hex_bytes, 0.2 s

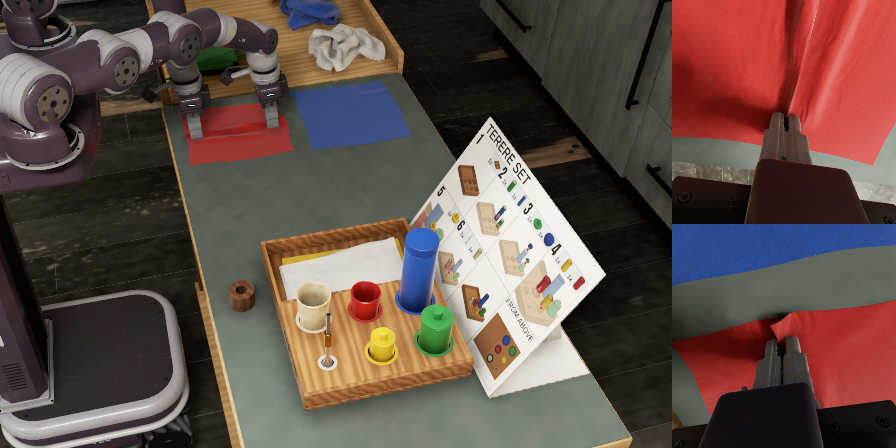R -127 1144 1571, 8 100 2, 26 0 -97, 6. L -299 1144 1524, 6 100 1, 25 0 -97, 3. Base. Camera 1158, 1 68 73, 100 -2 0

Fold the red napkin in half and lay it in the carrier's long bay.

8037F97DC800800800F0F8088047D0800800800F0C800800800
